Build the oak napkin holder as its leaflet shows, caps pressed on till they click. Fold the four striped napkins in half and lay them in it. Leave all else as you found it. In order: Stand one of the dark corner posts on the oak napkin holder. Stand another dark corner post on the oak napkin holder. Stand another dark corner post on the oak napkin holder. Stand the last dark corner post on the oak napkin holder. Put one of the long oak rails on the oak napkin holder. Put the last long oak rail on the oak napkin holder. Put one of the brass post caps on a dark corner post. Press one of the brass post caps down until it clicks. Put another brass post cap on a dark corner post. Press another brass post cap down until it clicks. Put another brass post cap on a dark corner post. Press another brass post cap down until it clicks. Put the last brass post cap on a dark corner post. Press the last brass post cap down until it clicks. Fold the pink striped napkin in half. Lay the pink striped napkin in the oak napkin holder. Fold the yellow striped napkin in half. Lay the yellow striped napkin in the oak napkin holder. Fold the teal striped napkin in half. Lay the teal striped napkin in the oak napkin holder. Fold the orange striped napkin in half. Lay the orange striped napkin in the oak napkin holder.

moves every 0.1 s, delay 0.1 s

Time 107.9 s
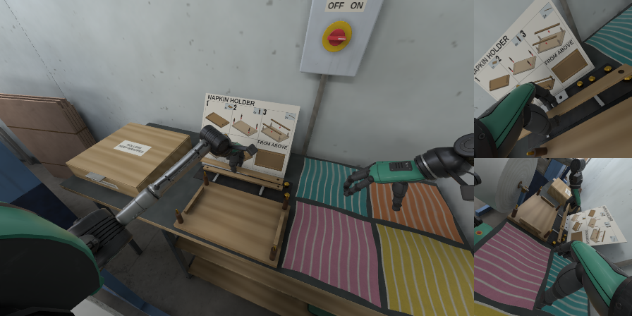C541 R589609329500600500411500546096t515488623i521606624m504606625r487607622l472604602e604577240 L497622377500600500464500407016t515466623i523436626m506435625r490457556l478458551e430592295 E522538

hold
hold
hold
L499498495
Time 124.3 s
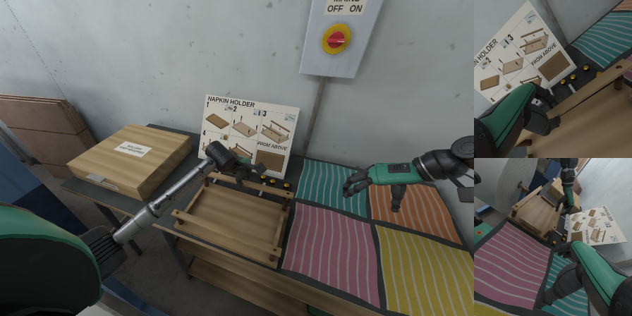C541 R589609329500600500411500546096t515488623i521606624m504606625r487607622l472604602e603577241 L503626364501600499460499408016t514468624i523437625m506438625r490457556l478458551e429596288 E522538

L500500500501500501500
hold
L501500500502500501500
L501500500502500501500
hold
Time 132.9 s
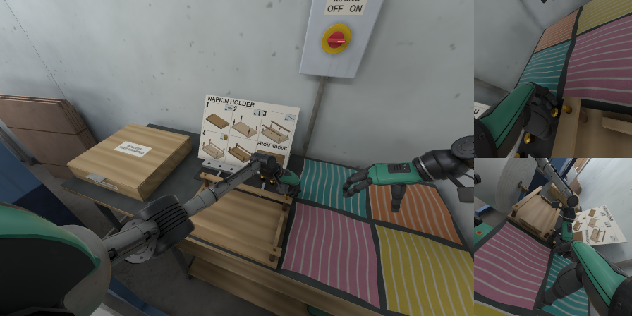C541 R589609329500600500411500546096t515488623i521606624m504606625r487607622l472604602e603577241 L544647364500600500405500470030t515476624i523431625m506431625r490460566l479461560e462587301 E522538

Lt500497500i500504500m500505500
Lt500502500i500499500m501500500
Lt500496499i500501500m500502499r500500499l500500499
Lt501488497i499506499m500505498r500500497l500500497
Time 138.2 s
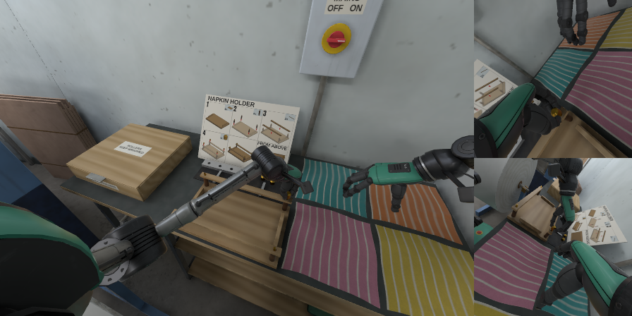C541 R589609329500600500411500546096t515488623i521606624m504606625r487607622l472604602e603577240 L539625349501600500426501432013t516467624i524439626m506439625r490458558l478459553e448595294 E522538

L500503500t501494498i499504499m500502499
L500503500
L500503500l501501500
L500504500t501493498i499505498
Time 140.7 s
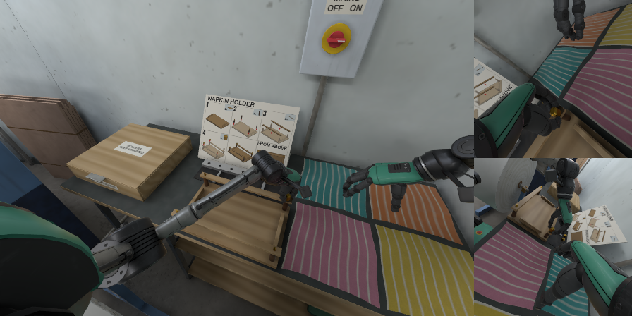C541 R589609329500600500411500546096t515488623i521606624m504606625r487607622l472604602e603577241 L539628349501600500426501432019t515470624i524435625m507437625r490457557l478458551e448596293 E522538

L500492500t500501500l501502503
L500491500r500502506l501503504
L500491500m500499500r500500504l501501505
L500493500r500501503l500501504
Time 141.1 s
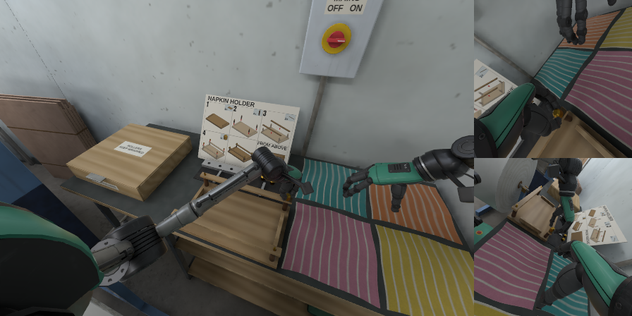C541 R589609329500600500411500546096t515488623i521606624m504606625r487607622l472604602e603577241 L539625349501600500426501432020t515470624i524435625m507436625r490459560l479461554e448595294 E522538

L500495500r500500502
Lr500500502l500500502
Lr500500502
Lr500500502l500500502
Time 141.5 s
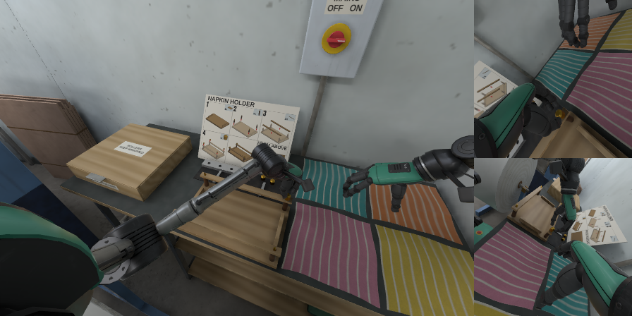C541 R589609329500600500411500546096t515488623i521606624m504606625r487607622l472604602e603577241 L539623349501600500426501432020t515471624i524435625m507435625r490459564l478461558e448595294 E522538

hold
Lt500498500i500503500m500502500r500501502
Lt500496500i500505500m500504500
Lt500496500i500505500
Lt500496500i500505500m500504500
Lt500496500i500505500m500504500
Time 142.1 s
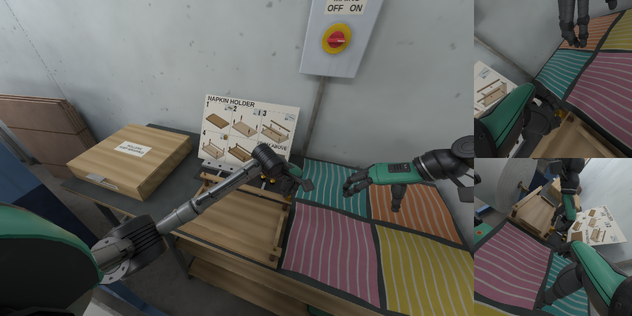C541 R589609329500600500411500546096t515488623i521606624m504606625r487607622l472604602e603577241 L539623349501600500426501432014t515468624i524439625m507439625r490460566l478461560e448595294 E522538

Li500505500m500504500
Lt500496500i500506500m500504500
Lt500496500i500506500m500504500
Lt500496500m500504500
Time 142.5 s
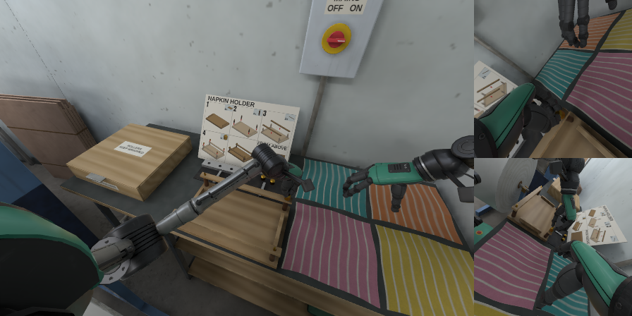C541 R589609329500600500411500546096t515488623i521606624m504606625r487607622l472604602e603577241 L539623349501600500426501432004t515464624i524445626m507443625r490460566l478461560e448595294 E522538

Lt500496500m500505500
Lt500496500
Lt500498499i499503499m499501499
Lt500492497i499505498m499503498r500500498l501499498
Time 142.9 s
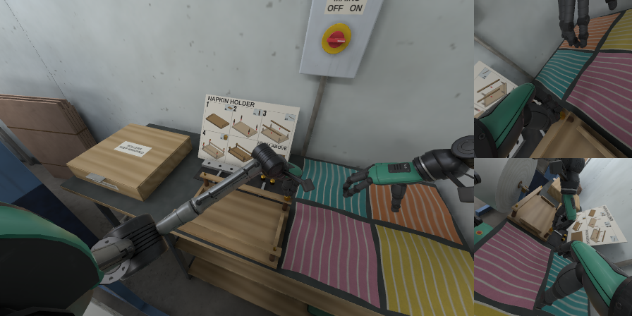C541 R589609329500600500411500546096t515488623i521606624m504606625r487607622l472604602e603577241 L539623349501600500426501432000t515460625i524449626m507448625r490460566l478461560e448595294 E522538

Lt500493498i499504499r500500497
Ll501499497
Lt501492497i498504498m500503499r500500497l501500497
L500501500r500500497
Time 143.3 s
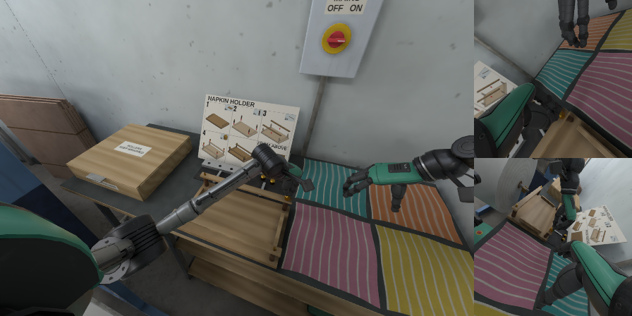C541 R589609329500600500411500546096t515488623i521606624m504606625r487607622l472604602e603577240 L539623349501600500426501432000t515458624i524450626m506449624r490460564l479460558e448595294 E522538

L500503500r500500497l500500498
L500505500t501495498i499506498m500502499r500500497l500500498
L500506499l500500498
L500508499r500499498l500499498
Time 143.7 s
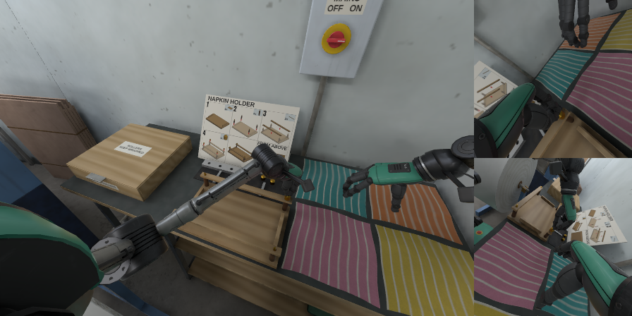C541 R589609329500600500411500546096t515488623i521606624m504606625r487607622l472604602e603577241 L539623350502600500426501432000t515458623i523450625m506449624r490460560l479460555e448595294 E522538

L500509499l500499499
L499511500r499498500l500499500
L499512500l500500501
L499513500m500502500r500499501
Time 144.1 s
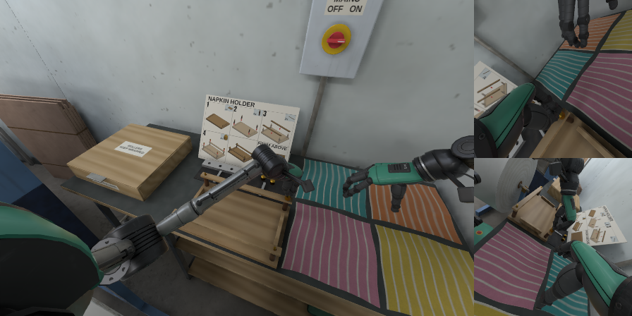C541 R589609329500600500411500546096t515488623i521606624m504606625r487607622l472604602e603577241 L540623350502600500426502432000t515458623i524451625m506449624r490459559l479459553e449595295 E522538

Lr500500501l500501501
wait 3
L499510499
L499508499
L499505500
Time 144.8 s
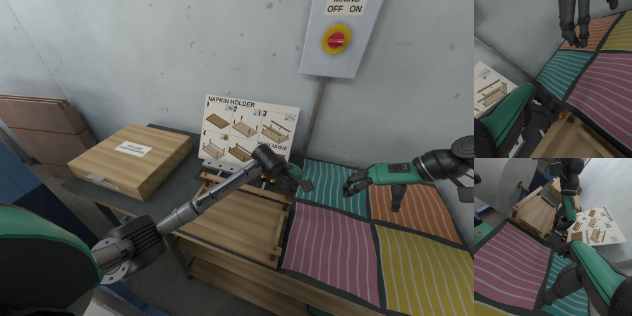C541 R589609329500600500411500546096t515488623i521606624m504606625r487607622l472604602e603577241 L540623350502600500426502432000t515458623i524451625m506450624r490459560l478460554e449595295 E522538

L499502500
L500500499
L500498499
L500497499t501493498i499502499
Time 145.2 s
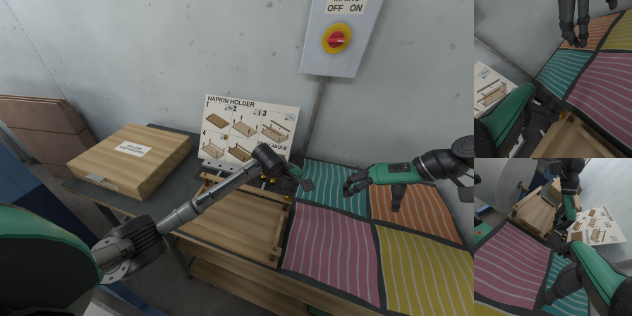C541 R589609329500600500411500546096t515488623i521606624m504606625r487607622l472604602e603577241 L539623349501600500426501432000t515458624i524452625m506450624r490459560l478460554e448595294 E522538

Lt501492498m500502499
Lt501491497i498503498m500503498r500499499l501499499
Lt501490497i498504498
Li498505498r500499498l500499499
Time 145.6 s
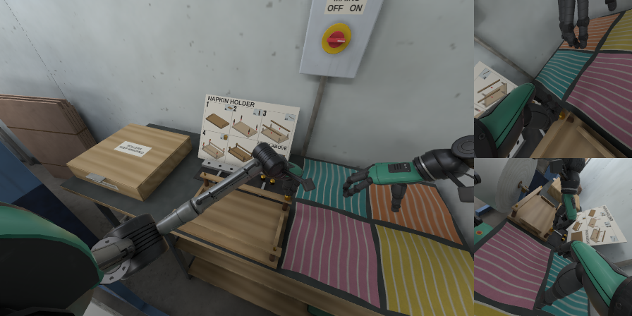C541 R589609329500600500411500546096t515488623i521606624m504606625r487607622l472604602e603577241 L539622349501600500426501432000t515457624i524450625m506449625r490459560l478460554e448595294 E522538

Lt501497498i500500499m500499499r500500501l500500501
Lt500508500i501491500m500490500r500502503
L500500500t500516501i500488500m500485501r500501504l501503504
Lt500516502i501485501m500486502l501502504
Lt500511501i500489501m500492501r500500502
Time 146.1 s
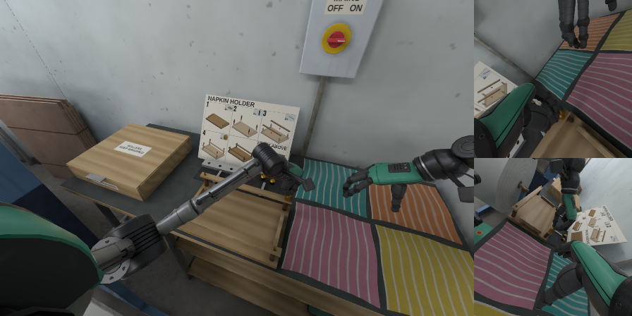C541 R589609329500600500411500546096t515488623i521606624m504606625r487607622l472604602e603577241 L539622349501600500426501432005t515463624i524443625m507441624r490459561l479460555e448595294 E522538

Li500494500r500500502l500500502
Lr500500502
Lr500500502l500500501
hold
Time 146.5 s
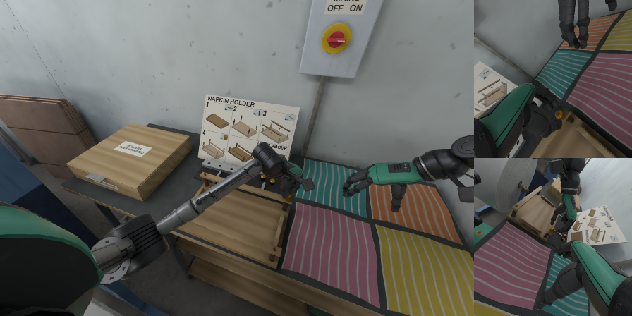C541 R589609329500600500411500546096t515488623i521606624m504606625r487607622l472604602e603577241 L539622349501600500426501432025t515473625i524433625m507433625r490459565l479461559e448595294 E522538

hold
Lr500501501
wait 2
L500501500
L500503500
L500506500
L499507499
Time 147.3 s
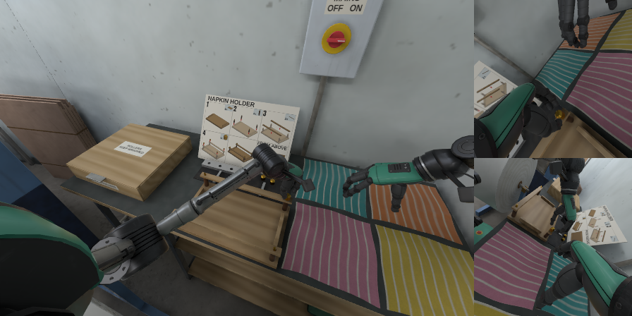C541 R589609329500600500411500546096t515488623i521606624m504606625r487607622l472604602e603577241 L539623349501600500426501432026t515474625i524433625m507433625r490460566l479461559e448595294 E522538

L499507499
L499507500
L500506500
L500505500
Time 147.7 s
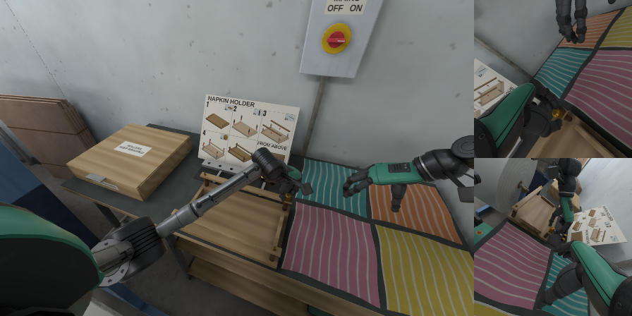C541 R589609329500600500411500546096t515488623i521606624m504606625r487607622l472604602e603577241 L539626349501600500426501432026t515474625i524433625m507433625r490460566l479461559e448595294 E522538

hold
hold
hold
Lt500494500i500505500m500505500
hold
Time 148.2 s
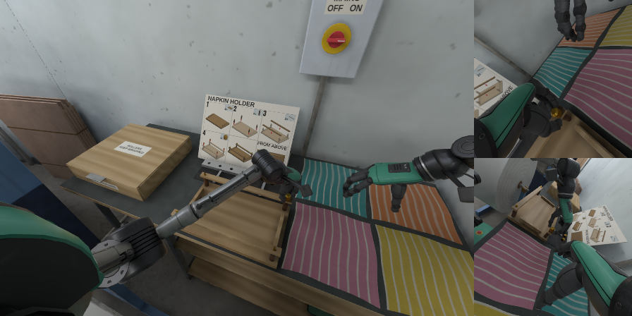C541 R589609329500600500411500546096t515488623i521606624m504606625r487607622l472604602e603577241 L539627349501600500426501432025t515473625i524433625m507433625r490460566l479461559e448596293 E522538

Li500505500m500505500
Li499501500m500501500
Lt500493498i499503499m499503499r500500499
Lt501487496i499506498m499506497r500500497l501499498
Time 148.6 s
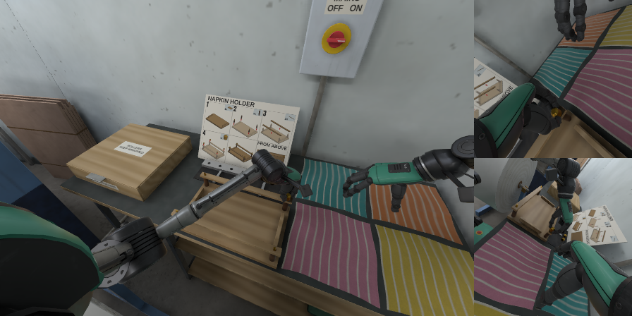C541 R589609329500600500411500546096t515488623i521606624m504606625r487607622l472604602e603577241 L539627349501600500426501432016t515468625i524437625m507438625r490460566l479461559e448596293 E522538

Lt502485495i499508498m499507497
Lr500500497l501499497
Li499508498m500506498r500500497
Lt501487496r500500497l500500498
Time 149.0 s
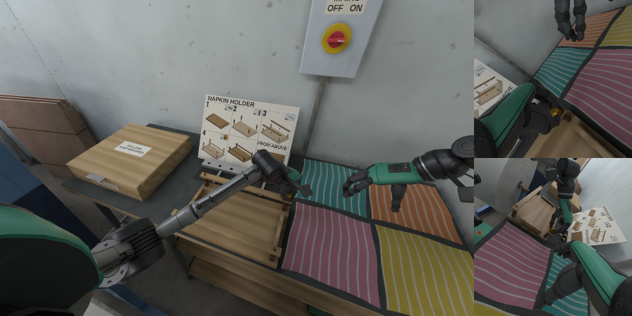C541 R589609329500600500411500546096t515488623i521606624m504606625r487607622l472604602e603577240 L539627349501600500426501432011t515465624i524438625m506440624r490460563l479460556e448596293 E522538

Lr500500497l500500498
Lr500500497l500500498
Lt501489496m500505498l500499498
Lt501490497i498506498m500504498r500499497l500499498
L500498500t501491497l500499498
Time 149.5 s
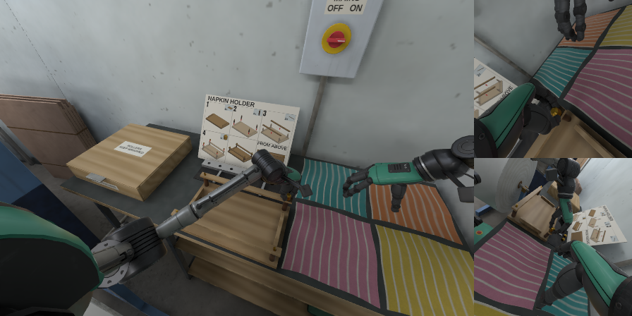C541 R589609329500600500411500546096t515488623i521606624m504606625r487607622l472604602e603577240 L539627349501600500426501432011t515466624i524438625m506440625r490460559l479460554e448596293 E522538

L500497500i499506498m500503499
L500496500r499499499l500499499
L500497499t501489497i499507498m500504499l500499499
hold
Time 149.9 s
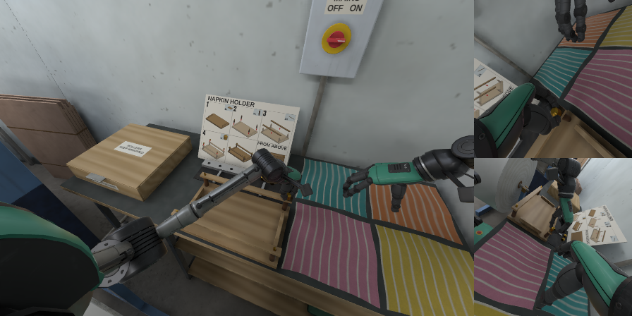C541 R589609329500600500411500546096t515488623i521606624m504606625r487607622l472604602e603577240 L539627349501600500426501432012t515466624i524438625m506440625r490459557l478459552e448595293 E522538

Lm500505498r500498499
hold
Lt501491497i499506498m500504498
Lm500503498
Lt500495499i500504499m500501500
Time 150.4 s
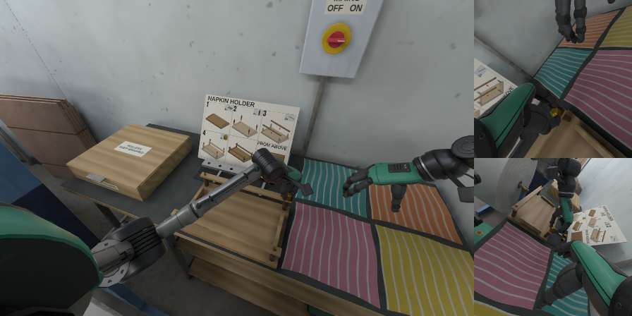C541 R589609329500600500411500546096t515488623i521606624m504606625r487607622l472604602e603577240 L539626349501600500426501432012t515466624i523439625m506440625r490457556l478458551e448595293 E522538

L500499500r500500501l500500501
Lt501493498i499504499m500502499
hold
Lt501494499
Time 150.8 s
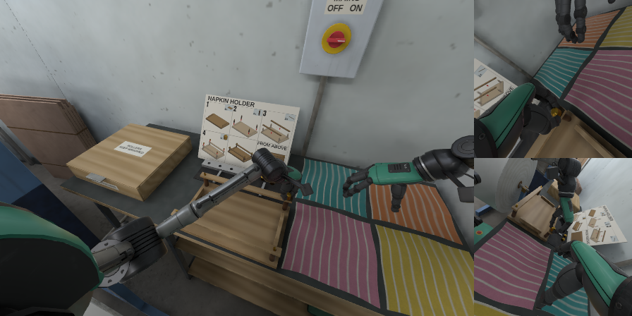C541 R589609329500600500411500546096t515488623i521606624m504606625r487607622l472604602e603577240 L539626349501600500426501432013t515467624i524438625m506440625r490457557l478458552e448595293 E522538

L500499500t501495499i499504499
Lt501494498
Lt501494498
Lt501495499m500501500l501501500
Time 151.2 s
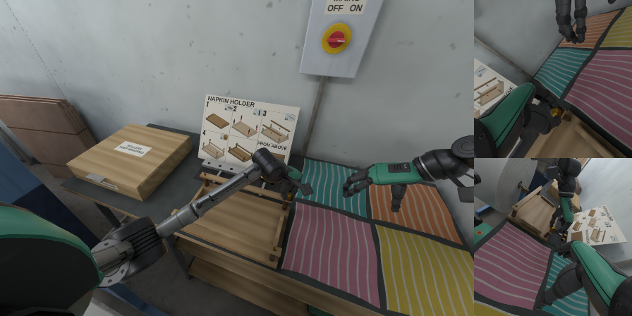C541 R589609329500600500411500546096t515488623i521606624m504606625r487607622l472604602e603577240 L539626349501600500426501432013t515467624i523438625m506440625r490457557l478458552e448595293 E522538

Lt501494499m500502500
Lt501493498i500505498m500502499
hold
L499501500t500495498i500503499
L499502500i499503499
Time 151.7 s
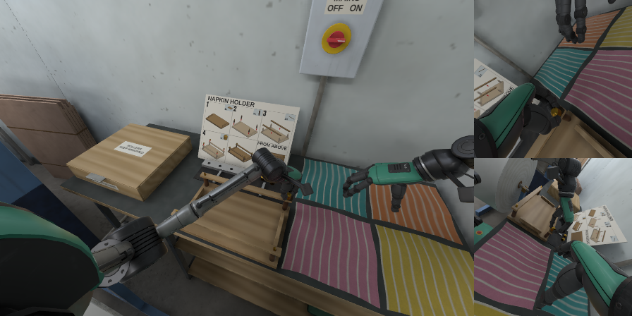C541 R589609329500600500411500546096t515488623i521606624m504606625r487607622l472604602e603577240 L539626349501600500426501432012t515467624i524439625m506440625r490457557l478459552e448595293 E522538

L500503500t501493498i499505499
L500502500t501491498m500503499
L500502499r500500499l500499499
Lt501490498i499506498m500504499
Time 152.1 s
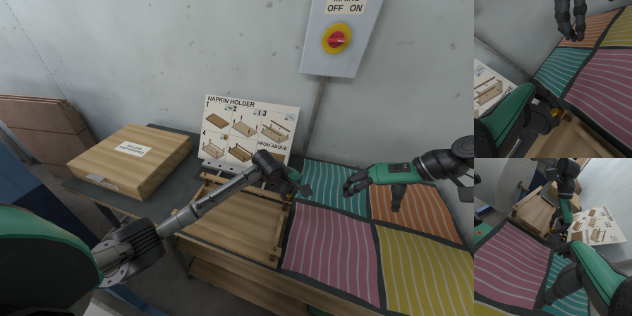C541 R589609329500600500411500546096t515488623i521606624m504606625r487607622l472604602e603577240 L539627349501600500426501432012t515466624i524438625m506440625r490457557l478459552e448596293 E522538

Lt501491498
Lt501493498m500503499
Lt501494498i499504499m500502499
Lt501496499i499503499m500501500r500500501l500501501
